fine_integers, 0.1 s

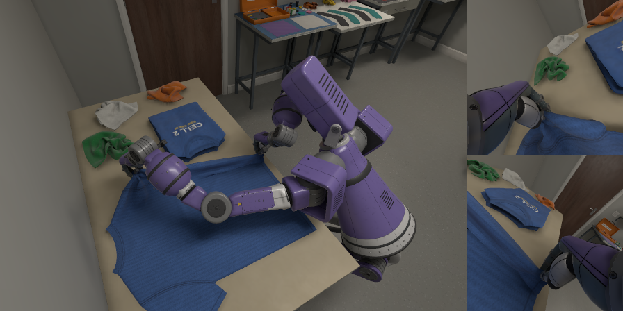R 391 71 862, 5 -2 -100, 94 -35 6, 0, tips 14 44 121, 19 59 125, 5 58 124, -12 54 122. L 655 494 898, -1 1 -100, -99 -13 1, 0, tips 11 -57 117, 24 -53 125, 4 -64 130, -12 -50 122. Base. Camera -39 762 1697, 44 -53 -73, -76 -65 2
39072,7099,86156,25360,17678,494,0,1416,4449,12127,1876,5887,12471,476,5766,12370,-1216,5419,12170,65469,49441,89780,23605,-20699,-193,0,1056,-5731,11722,2437,-5290,12461,449,-6400,12978,-1219,-4958,12222,0,0,0

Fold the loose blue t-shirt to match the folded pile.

38867,7186,86256,25357,17675,502,0,2001,7213,10555,1955,3816,11617,495,4906,11967,-1218,5456,12172,65545,49506,89780,23606,-20701,-191,0,1945,-7552,10524,1947,-3466,11449,508,-4195,11892,-1206,-4896,12197,-2,0,0
